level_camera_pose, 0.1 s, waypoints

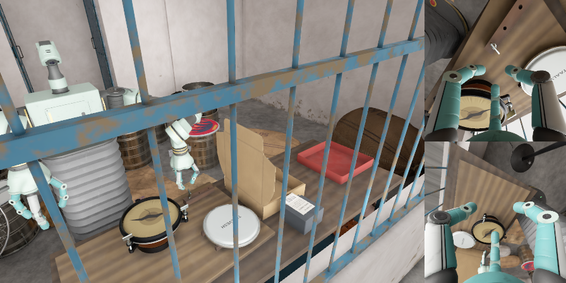R -465 457 519, 0 100 -1, -48 0 88, 74, tips 0 -45 146, 39 22 147, -39 22 147. L -155 662 905, 1 100 2, 97 -2 26, 41, tips 0 29 146, 25 -14 146, -24 -14 146. Base. Camera 822, -3 46 89, 100 6 0
R384614380500600499452500588074t500500500i500500500m500500500 L461666476501600502597498526041t500500500i500500500m500500500 B500500500

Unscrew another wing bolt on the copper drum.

R384614380500600500453500588073i500501500m500501500 L462661471501600502600499505041m500499500
